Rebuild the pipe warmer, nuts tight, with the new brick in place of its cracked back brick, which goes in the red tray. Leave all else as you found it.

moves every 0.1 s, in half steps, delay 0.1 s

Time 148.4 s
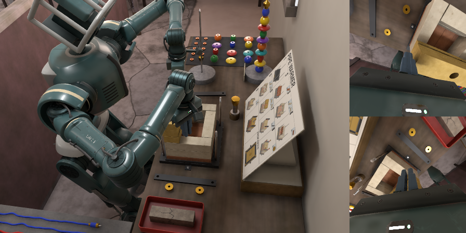C542 R495690434501600500431501428005e456651371 L492693507500600500495500400000e490632582

R442516526500452502500e498500500 L500500500500502500500
R460514535500474502500
R476512533
R488506519
R497502507500500500500
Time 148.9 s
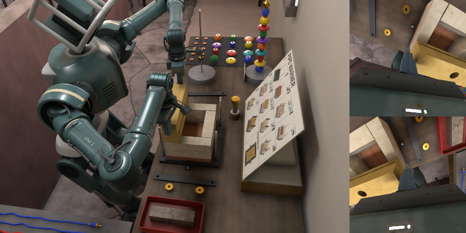C542 R480693441500600500464500407000e455652371 L492693507500600500494500400000e490632582

R500500500
hold
R500500502500496500500 L500500498500504500500
R503498505500480500500 L500498492500518500500
R504498509500468500500 L500500488500528500500
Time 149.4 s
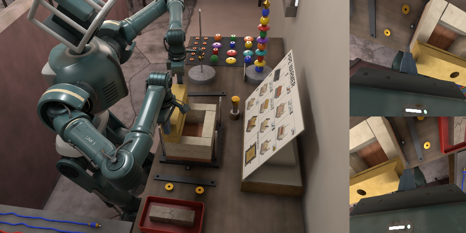C542 R480693442500600500467500406000e456652371 L492693507500600500491500400000e490632582

R503500514500478500500 L497500486500520500500
R503500514 L498500488
R503500514 L498500488
R503500514 L497500486
hold
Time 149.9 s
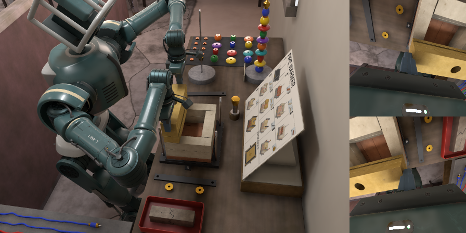C542 R481693444500600499480499402000e459653374 L491693504500600501480501402000e492632579

hold
R504498511 L498498488
R504486511 L500486488
R508474511e503476505 L503476487
R522476508e501466504 L517476482
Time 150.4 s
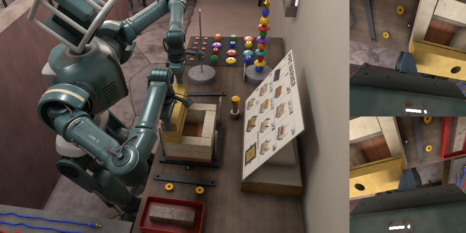C542 R481691444500600498479498402000e459652374 L492691504500600502480502402000e492632578

R538486505e504476507 L534486479
R558494502e508492511 L554492475e509498482
R569496500 L564496473e512500477
R562500502 L556500474e514504477
R544508505 L540508477e511506483
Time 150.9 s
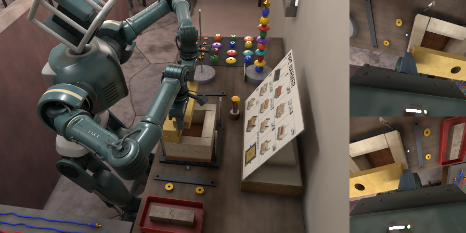C542 R494689441499600498479498402000e460647376 L505689501500600502480502402000e493631575

R522524510 L519524482
R507540513 L503538485
R499550515 L493548487
R497552515 L491552487
R497546515 L489548488
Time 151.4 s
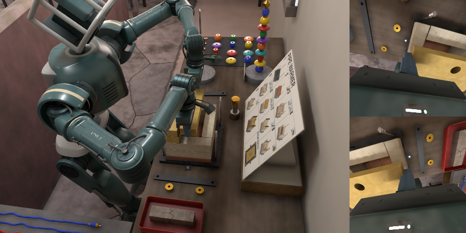C542 R497699440500600498479498402000e461652376 L508699500500600502480502402000e496635573

R497538515 L491538487
R497528515 L491528487
R497522515 L493522487
R499516515 L495516487
R501510514 L495510487
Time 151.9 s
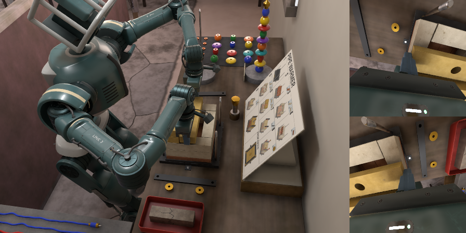C542 R496708441500600498479498402000e460657376 L507708501500600502480502402000e497639573

R501504514 L495504487
hold
hold
R498500500 L498502502
R496498489 L499502516
R487496478502502500500 L497498527500498500500
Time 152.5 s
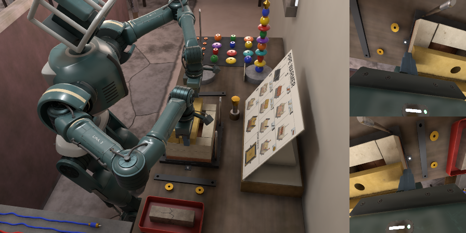C542 R496709440500600499480499402000e460657375 L507709501500600500480500402000e497640574

R480492480502506500500 L492492530500496500500e483490528
R463482491500510500500 L472482524500492500500
R450474504500516500500 L454474515500486500500
R445472511500518500500 L445470511500484500500
R449474510500516500500 L447472509500484500500
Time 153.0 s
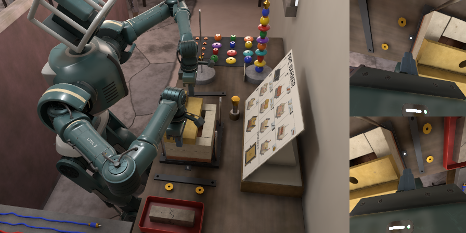C542 R488705438501600500472500404000e454656370 L501706507500600500486500401000e493638581

R466482513500510502500 L459482500500488502500
R485490517500506502500 L476490491
R497496513
hold
hold
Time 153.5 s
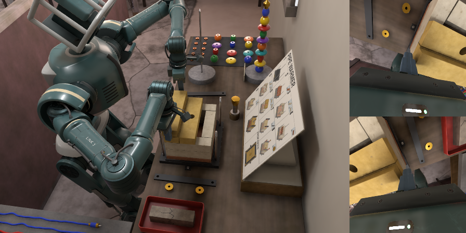C542 R480701441500600500464500407000e455654371 L492701507500600500494500400000e492636582

R501500506500482500500 L498500492500516500500
R502500512500466500500 L497500486500530500500
R503502514500474500500 L497500486500522500500
R502502512e511494512 L497498486
R502500512 L497498486
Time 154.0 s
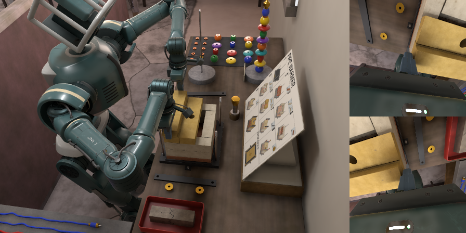C542 R481701443500600500479500402000e457654372 L492701505500600500480500402000e493636579

R502498512 L498500488e504492489
R503498514 L497500486
hold
hold
R505486513 L500486488
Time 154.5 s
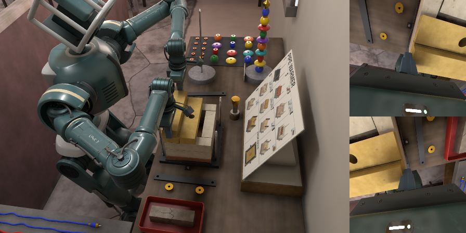C542 R481701444500600498480498402000e458653373 L491701504500600502480502402000e494635577

R509474513 L503474487
R522474508 L519476484
R540484504 L534486479
R559492500 L554492475
R573496497 L570496471
